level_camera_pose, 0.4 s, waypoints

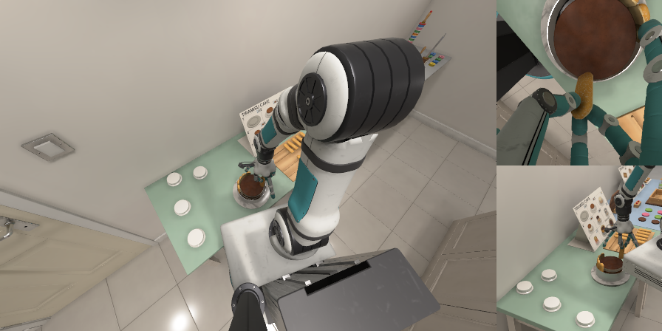R 73 708 380, 4 100 -6, 77 1 64, 10, tips 0 -12 147, 91 -29 144, 8 12 146, -7 11 146, -100 -32 140. Base. Camera 888, 0 84 54, 100 0 0
R518677345504600494577501564010t500500500i500500500m500500500r500500500l500500500 B500500500

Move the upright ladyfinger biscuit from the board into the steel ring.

R492676337504600491580502560000t500509494i499501501m497495497r503493496
